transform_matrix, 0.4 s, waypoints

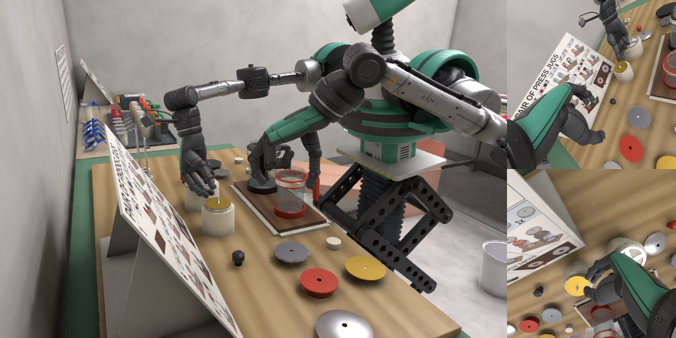R 577 66 112, -35 75 -56, 21 -52 -83, 12, tips 15 34 124, 23 61 126, 6 60 125, -10 41 63, -22 40 56. L 513 321 225, 1 0 -100, -76 65 0, 66, tips 15 -6 124, 24 -87 126, 6 -88 125, -10 -40 66, -21 -39 60. Base. Camera 799 831 466, -38 -85 -36, -92 40 1
right matrix: 0.912 0.214 -0.351 0.577 0.410 -0.516 0.752 0.066 -0.020 -0.829 -0.558 0.112; gripper: 0.012; thumb: 0.015 0.034 0.124; index: 0.023 0.061 0.126; middle: 0.006 0.060 0.125; ring: -0.010 0.041 0.063; little: -0.022 0.040 0.056
left matrix: -0.648 -0.762 0.005 0.513 -0.762 0.648 0.002 0.321 -0.005 -0.002 -1.000 0.225; gripper: 0.066; thumb: 0.015 -0.006 0.124; index: 0.024 -0.087 0.126; middle: 0.006 -0.088 0.125; ring: -0.010 -0.040 0.066; little: -0.021 -0.039 0.060
base: 0.000 0.000 0.000

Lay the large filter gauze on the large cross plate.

right matrix: 0.912 0.214 -0.351 0.579 0.411 -0.516 0.751 0.061 -0.020 -0.829 -0.559 0.112; thumb: 0.014 0.033 0.124; middle: 0.007 0.060 0.125; ring: -0.010 0.041 0.066; little: -0.022 0.040 0.059
left matrix: -0.650 -0.760 0.003 0.512 -0.760 0.650 0.005 0.321 -0.005 0.001 -1.000 0.225; gripper: 0.067; index: 0.023 -0.087 0.125; ring: -0.010 -0.040 0.067
base: 0.000 0.000 -0.001
